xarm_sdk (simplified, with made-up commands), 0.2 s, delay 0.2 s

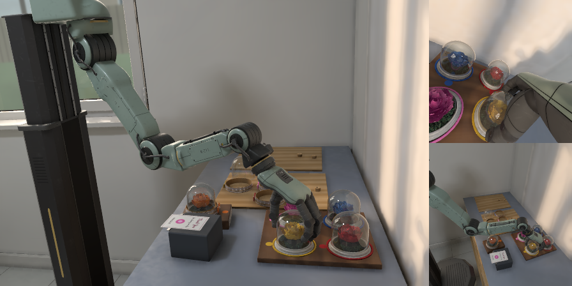R 729 -295 68, 0 0 -100, 90 -43 0, 84, tips 19 4 148, 28 108 150, 4 108 150, -16 102 146. Base. Camera 750 -1186 550, -22 94 -27, 97 21 -8
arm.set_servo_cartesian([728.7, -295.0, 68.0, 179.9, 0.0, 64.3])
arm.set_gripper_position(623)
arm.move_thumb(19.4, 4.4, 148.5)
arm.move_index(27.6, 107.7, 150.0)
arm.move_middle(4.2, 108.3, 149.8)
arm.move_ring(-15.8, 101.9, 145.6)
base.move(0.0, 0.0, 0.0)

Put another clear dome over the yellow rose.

arm.set_servo_cartesian([728.9, -294.9, 67.0, 180.0, 0.0, 64.3])
arm.set_gripper_position(614)
arm.move_thumb(19.4, 3.5, 148.5)
arm.move_index(27.6, 108.7, 150.0)
arm.move_middle(3.3, 108.4, 149.8)
arm.move_ring(-15.8, 102.5, 145.6)
base.move(0.1, 0.0, 0.0)
